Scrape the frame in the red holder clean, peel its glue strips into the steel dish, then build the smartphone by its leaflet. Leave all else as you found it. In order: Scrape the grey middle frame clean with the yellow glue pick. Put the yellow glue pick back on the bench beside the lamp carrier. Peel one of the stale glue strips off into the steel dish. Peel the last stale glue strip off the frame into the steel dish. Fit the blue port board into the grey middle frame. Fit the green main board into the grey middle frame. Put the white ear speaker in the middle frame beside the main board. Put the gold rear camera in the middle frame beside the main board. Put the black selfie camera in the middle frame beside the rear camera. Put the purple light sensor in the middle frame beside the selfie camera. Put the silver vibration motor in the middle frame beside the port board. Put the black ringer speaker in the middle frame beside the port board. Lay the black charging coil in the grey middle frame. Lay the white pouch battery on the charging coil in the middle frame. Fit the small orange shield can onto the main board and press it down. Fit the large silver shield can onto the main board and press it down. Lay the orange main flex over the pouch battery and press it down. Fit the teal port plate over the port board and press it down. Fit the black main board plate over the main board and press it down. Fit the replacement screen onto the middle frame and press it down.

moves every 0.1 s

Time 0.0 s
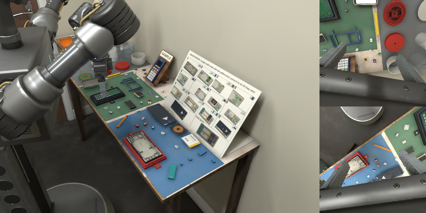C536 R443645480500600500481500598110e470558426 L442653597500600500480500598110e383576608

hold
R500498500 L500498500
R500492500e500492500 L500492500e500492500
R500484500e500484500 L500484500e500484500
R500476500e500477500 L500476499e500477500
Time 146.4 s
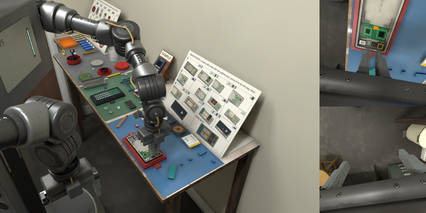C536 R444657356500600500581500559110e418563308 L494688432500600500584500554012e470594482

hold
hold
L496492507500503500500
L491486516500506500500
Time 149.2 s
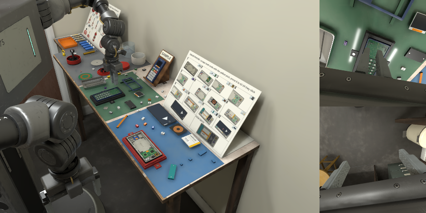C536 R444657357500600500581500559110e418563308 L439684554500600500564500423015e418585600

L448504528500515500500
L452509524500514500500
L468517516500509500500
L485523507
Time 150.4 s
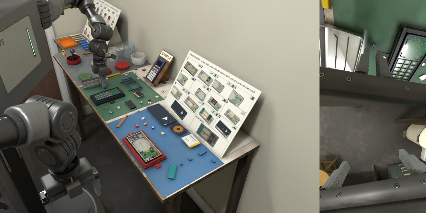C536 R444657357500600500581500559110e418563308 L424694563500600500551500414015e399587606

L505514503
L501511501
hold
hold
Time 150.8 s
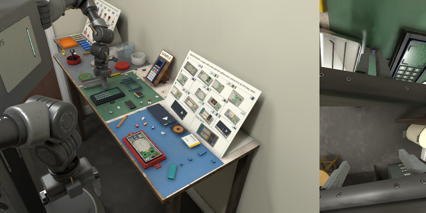C536 R444657357500600500581500559110e418563308 L425698563500600500551500414015e402588606

L500499500500500500497
hold
hold
L500500500500500500497
hold
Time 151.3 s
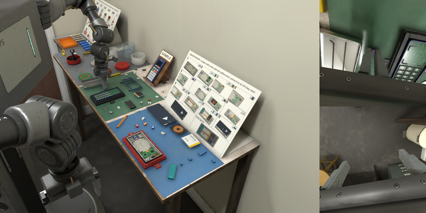C536 R444657357500600500581500559110e418563308 L425698563500600500551500414008e402588606

L500500500500500500497
hold
hold
hold
L500488500
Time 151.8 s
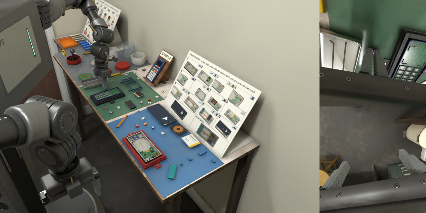C536 R444657357500600500581500559110e418563308 L425698563500600500551500414006e402588606

L502475499
L510465494500502500500
L520465489500505500500
L535476482500510500500
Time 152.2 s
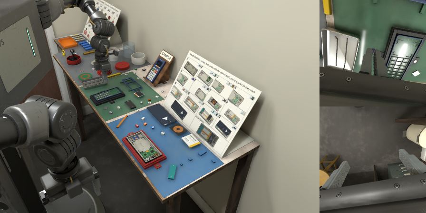C536 R444657357500600500581500559110e418563308 L428686562500600500549499413006e400586606

L546489476501513500500
L552499471501515501500
L550500468500515501500
L544500461500515500500
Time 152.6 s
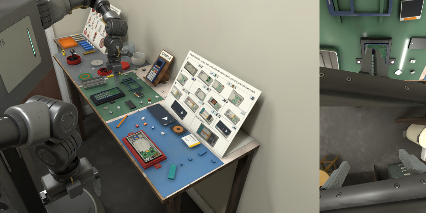C536 R445657357500600500581500559110e418563308 L446684551499600500532500405006e422586599

L538499456500514499500
L533499451500514499500
L529499448500514500500e554500457
L524500445500515500500e552497453
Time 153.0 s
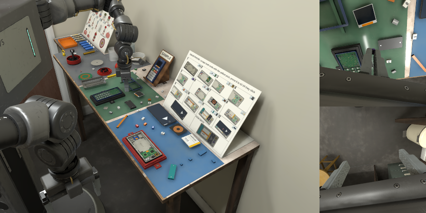C536 R444657357500600500581500559110e418563308 L460684533500600500513500401006e444587584

L519500444500516500500
L511500443500516500500
L504500441500517500500
L501500441499517500500
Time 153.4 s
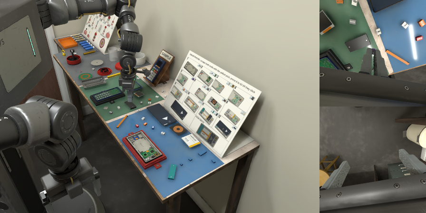C536 R444657357500600500581500559110e418563308 L465684511500600501492501400006e461587564

L502499441499518500500
L505499442500519500500e526501443
L508500442500520500500e523498440
L512500443500520499500
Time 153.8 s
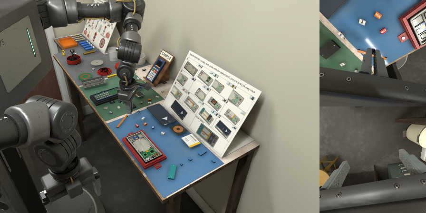C536 R444657357500600500581500559110e418563308 L466684488500600500467500406006e471588542

L515499444499520500500
L519499446499519500500
L523500446499518500500
L526500447500518499500
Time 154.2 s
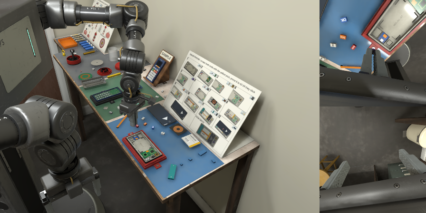C536 R444657357500600500581500559110e418563308 L472684469499600500446500416006e475588521

L527500447500518499500
L527499447500518500500
L527500448499517500500
L526501449499517499500
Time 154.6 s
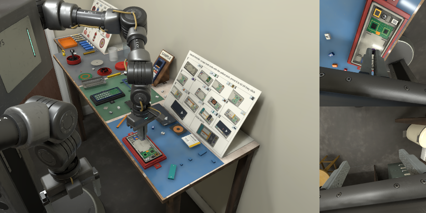C536 R444657356500600500581500559110e418563308 L484684446499600500426500433006e475587499

L524503454500516499500
L516511469500511499500
L508518485
L502516497
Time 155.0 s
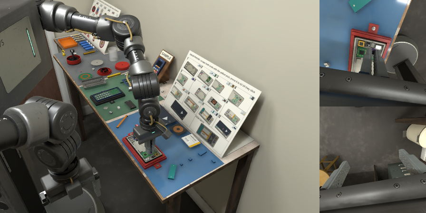C536 R444657356500600500581500559110e418563308 L490688433500600500416500445006e471590483

hold
hold
hold
hold
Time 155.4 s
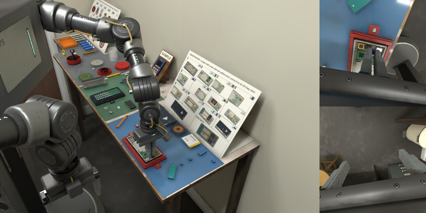C536 R444657357500600500581500559110e418563308 L490689433500600500416500445006e470592483

L500505500
L500509501
L499511501
L499509501
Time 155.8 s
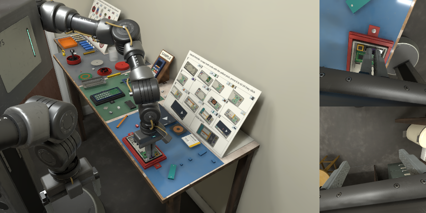C536 R444657357500600500581500559110e418563308 L490692433500600500416500445006e470593483

hold
hold
L501500500
hold
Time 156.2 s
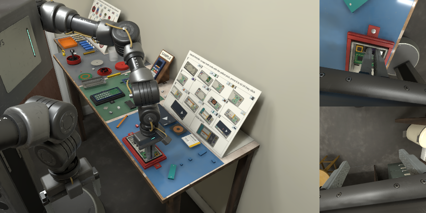C536 R444657357500600500581500559110e418563308 L490693433500600500416500445006e470594482

hold
hold
L499500501
hold
hold
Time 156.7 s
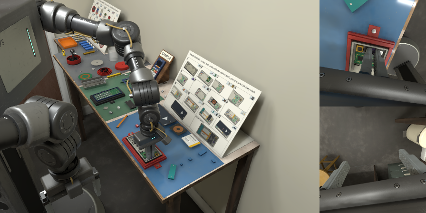C536 R444657357500600500581500559110e418563308 L490694433500600500416500445006e470594483

L500500500500500500504
hold
L500499500
L499493502
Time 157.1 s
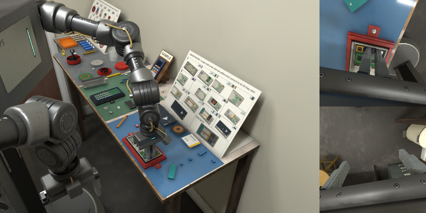C536 R444657357500600500581500559110e418563308 L490693433500600500416500445010e470594483

L498487503
L497485505
L495487506
L497491505
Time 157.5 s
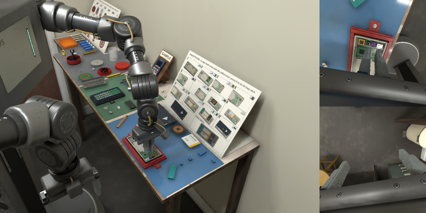C536 R444657357500600500581500559110e418563308 L489689435500600500416500445010e471591486

hold
hold
hold
B500500505
B500500518
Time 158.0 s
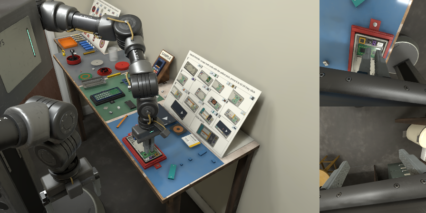C536 R445657357500600500581500559110e418563308 L489688435500600500417500445010e471590487

B500500536
R501499503 B500500552
R502499504 L501500503 B500500561
L500500503 B500500563
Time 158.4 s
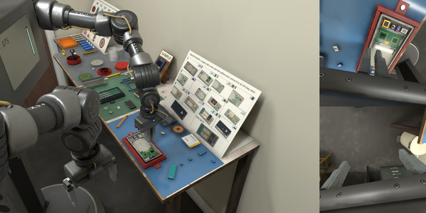C536 R457657370500600500572500569110e437563318 L490688454500600500425500434010e466590502

B500500556
R499500499 B500500542
B500500523
R499500497 L500500498
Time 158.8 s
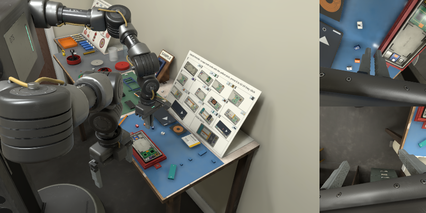C536 R466657384500600500563500578110e453563330 L488688471500600500434500425010e458590516

R499500497 L500500497
hold
hold
hold
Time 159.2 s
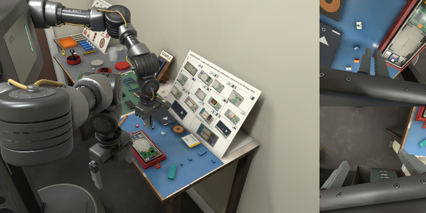C536 R466657383500600500563500578110e453563329 L488688470500600500433500425010e458590516

hold
hold
L499498500
L496490505
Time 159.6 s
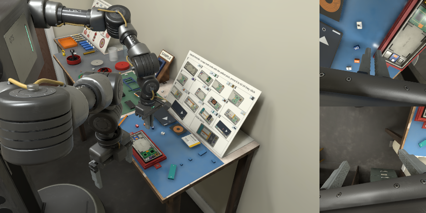C536 R466657383500600500563500578110e453563329 L488688470500600500433500425010e458590516

L491483512
L480485527500498500500
L469492540
L462499549500497500500
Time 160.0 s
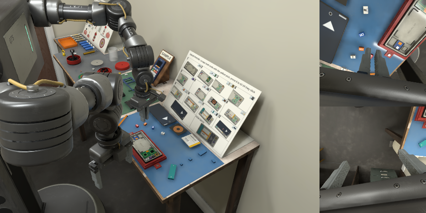C536 R466657383500600500563500578110e453563329 L481683479501600500435501424010e458586528

L461500550500498500503
L461500549500497501500
L461500549500497501500
L461500549
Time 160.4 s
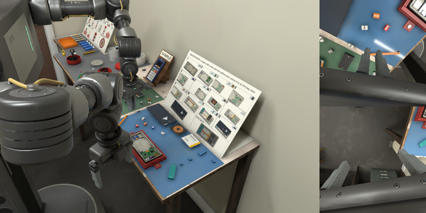C536 R466657383500600500563500578110e453563329 L467683498501600500438500422013e453586551

L462500550500498501500e477496550
L464500552500497501500
L468500553500497500500
L474500556500497500500
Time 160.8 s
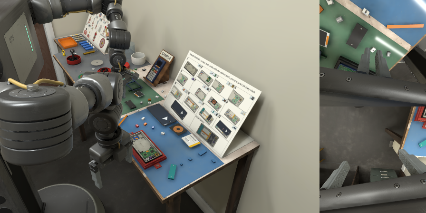C536 R466657383500600500563500578110e453563329 L453683518501600500440500420013e442585571

L479500558500497500503
L481500560500497501500
L480500559e452495544
L477500558501498501500e450494541
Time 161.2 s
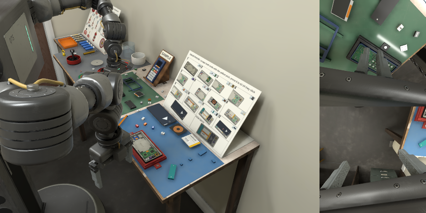C536 R466657383500600500563500578110e453563329 L445683541500600500443500418016e425584590

L473500556501498500500e445496539
L470500555500497500500e440498535
L468501554
L466500551500498500500
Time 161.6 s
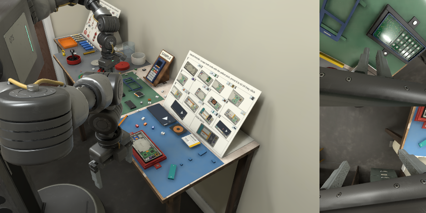C536 R466657383500600500563500578110e453563329 L434683563500600500446500416016e402583605

L463500550501498500503
L459499546501498500500
L455500542500498500500
L451500539500497500500
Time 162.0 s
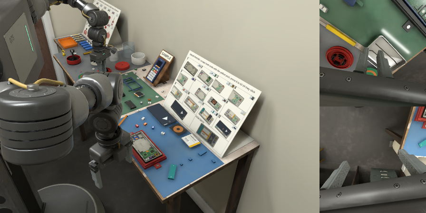C536 R466657383500600500563500578110e453563329 L419683581500600500448500415019e376584612

L450500537
L449500537501497500500
L450500537
L449500537500497501500
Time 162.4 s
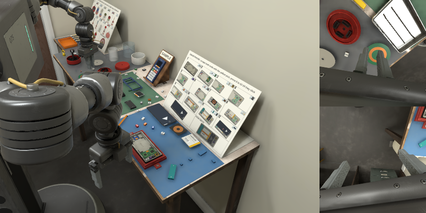C536 R466657383500600500563500578110e453563329 L399683595501600500451500413019e348586611

L451501537500497501503
L453506536500497500500
L459513533500498500500
L473521521e482503493
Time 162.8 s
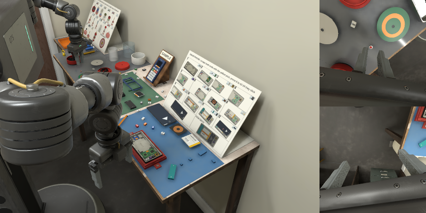C536 R466657383500600500563500578110e453563329 L381685609500600499454500411022e329586606

L489525509
L499518502
hold
L500501499501499500500
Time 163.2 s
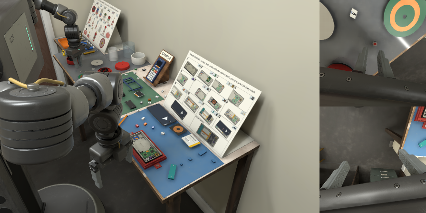C536 R466657383500600500563500578110e453563329 L379692612500600499454499411022e329587606

hold
hold
hold
L504503499500496500497
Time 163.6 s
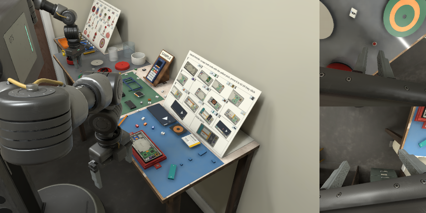C536 R466657383500600500563500578110e453563329 L379692612500600500455500411022e329587606

L506507497500491500500
L507509496500489500500
L506510496500490500500
L504510497e511498504
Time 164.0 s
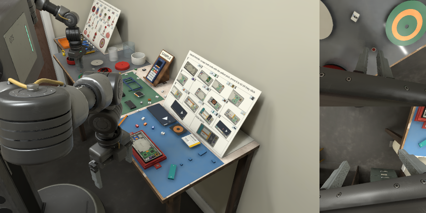C536 R466657383500600500563500578110e453563329 L381695610500600500466500406019e333587608

L502510499e510496504
L500507499e505498502
L500503500500500500497e502499501
Le500500500
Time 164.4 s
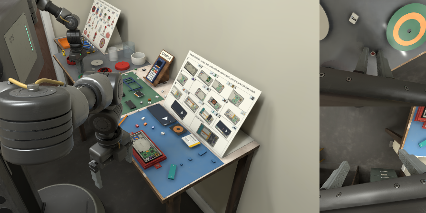C536 R466657383500600500563500578110e453563329 L381698610500600500467500405018e336587608

hold
hold
L500500500500500500497
hold
